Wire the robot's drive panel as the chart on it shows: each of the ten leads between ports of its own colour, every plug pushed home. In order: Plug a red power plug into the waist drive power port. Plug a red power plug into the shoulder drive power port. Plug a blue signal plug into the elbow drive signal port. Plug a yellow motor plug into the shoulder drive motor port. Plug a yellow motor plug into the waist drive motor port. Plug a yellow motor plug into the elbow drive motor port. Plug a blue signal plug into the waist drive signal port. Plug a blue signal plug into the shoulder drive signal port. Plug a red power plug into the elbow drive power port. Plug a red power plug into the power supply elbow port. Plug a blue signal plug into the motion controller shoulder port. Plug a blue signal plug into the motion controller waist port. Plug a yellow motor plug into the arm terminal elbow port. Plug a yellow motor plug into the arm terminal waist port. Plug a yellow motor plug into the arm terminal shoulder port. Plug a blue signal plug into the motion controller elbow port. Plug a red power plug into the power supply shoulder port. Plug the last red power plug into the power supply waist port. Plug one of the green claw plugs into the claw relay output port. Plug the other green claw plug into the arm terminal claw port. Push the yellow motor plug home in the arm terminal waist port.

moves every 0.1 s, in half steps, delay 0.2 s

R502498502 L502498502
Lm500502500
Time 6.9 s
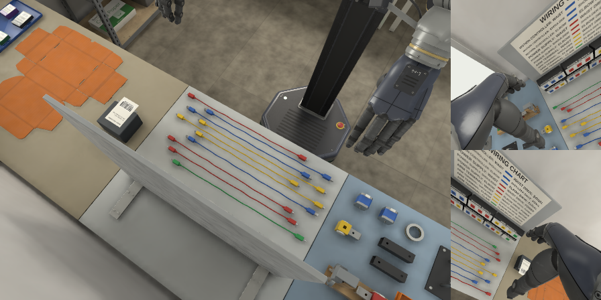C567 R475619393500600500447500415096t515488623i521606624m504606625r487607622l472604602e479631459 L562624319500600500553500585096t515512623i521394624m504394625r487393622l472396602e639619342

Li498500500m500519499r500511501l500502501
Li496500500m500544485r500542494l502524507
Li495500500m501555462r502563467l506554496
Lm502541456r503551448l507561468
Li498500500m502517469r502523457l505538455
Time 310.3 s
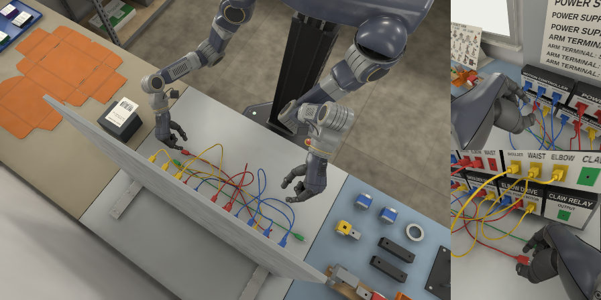C567 R451749363556580478465500406012t515528624i515566626m507543574r490540566l479539559e477733455 L542698302439578487491509599012t515472624i515434625m506456574r490460566l479461559e553726372

L556486484490536500500e570504418
L535494493496524501500e617536452
L525504502502518502500e601530475
L523504502502516502500e566514482
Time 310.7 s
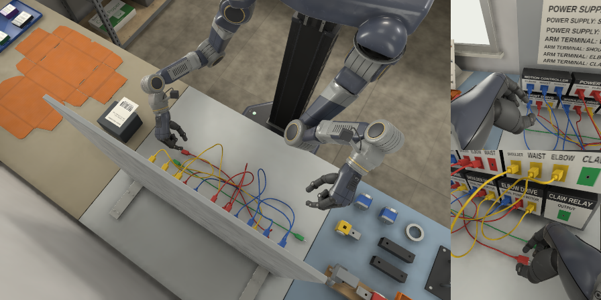C567 R451749363556580479465500406012t515528624i515566626m507543574r490540566l479539559e477733455 L553696299438578500517514598012t515472624i515434625m506456575r490460566l479461559e567726354

L522498498498516500500e554504482
L523498494498518500500e560502483
L537498491498526502500e581498477
L551496489496534503500e599492474
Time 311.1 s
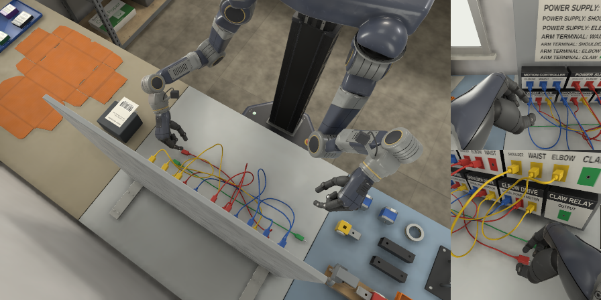C567 R451749363556580479465500406012t515528624i515566626m507543574r490540566l479539559e477733455 L558696299439578509530513594012t515472624i515434625m506456575r490460566l479461559e581727350

L559494487496540501500e605482474
L563496488496542501500e605474476
L561496489496540501500e598468482
L551494491496536503500e583466487
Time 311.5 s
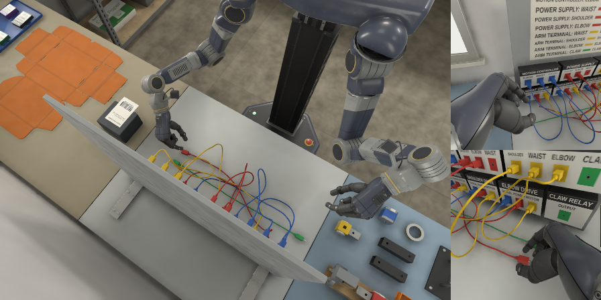C567 R451749363556580479465500406012t515528624i515566626m507543574r490540566l479539559e477733455 L569696297443579524555515582012t515472624i515434625m506456575r490460566l479461559e604724344

L537496493498526502500e559472491
L518498499e528486497
L502498502500502500500
hold
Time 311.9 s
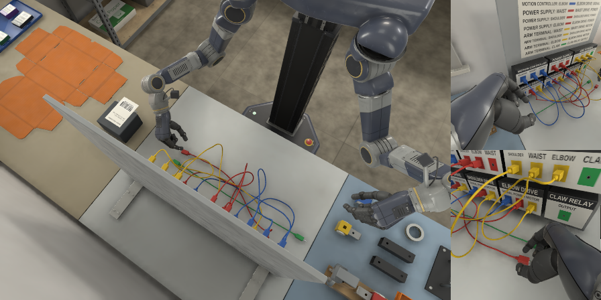C567 R451749363556580479465500406012t515528624i515566626m507543574r490540566l479539559e477733455 L579695295449579535572517567012t515472624i515434625m506456575r490460566l479461559e617718342

hold
hold
hold
R499498504 L501498504
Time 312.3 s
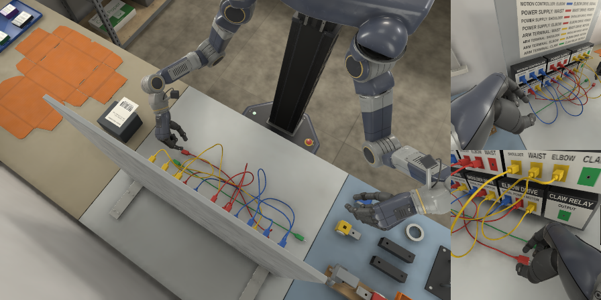C567 R451749363556580479465500406012t515528624i515566626m507543574r490540566l479539559e477733455 L579695295449579535572517567012t515472624i515434625m506456575r490460566l479461559e617718342

L499498504
R498500502
hold
hold
R499514496
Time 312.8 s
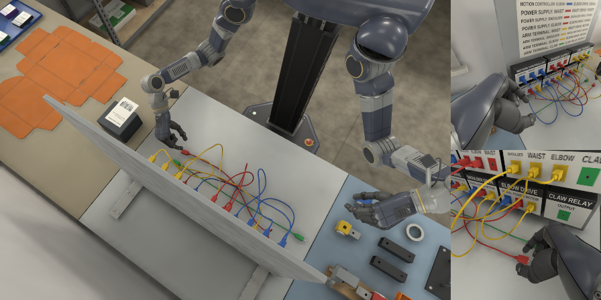C567 R451749363556580479465500406012t515528624i515566626m507543574r490540566l479539559e477733455 L579695295449579535572517567012t515472624i515434625m506456575r490460566l479461559e617718342

R500530490
R500536488
R500532490502500500500
R501524494
